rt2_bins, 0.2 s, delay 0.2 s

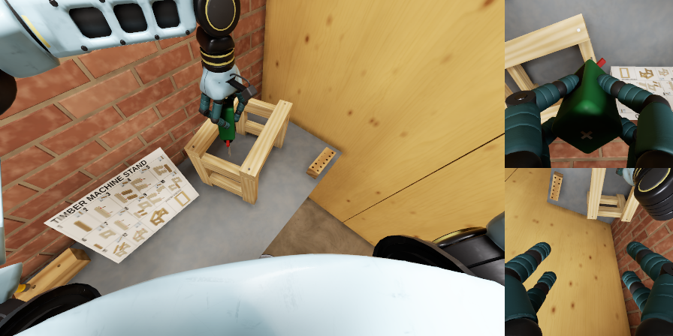R 419 -110 1626, 42 -20 -89, 44 90 1, 78, tips 19 -47 131, 19 47 131, -19 47 131, -19 -47 131. L 464 11 1280, 1 3 -100, -63 77 2, 16, tips 20 15 128, 19 -17 129, -19 -17 129, -19 17 129. Base. Camera 122 -10 1595, 51 -7 -86, -13 -99 0

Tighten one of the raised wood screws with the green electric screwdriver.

0 128 128 128 128 128 128 78 128 128 128 128 128 128 128 128 128 128 128 128 123 120 121 127 127 128 252 128 128 128 128 128 128 128 128 128 128 128 128 128 128 128
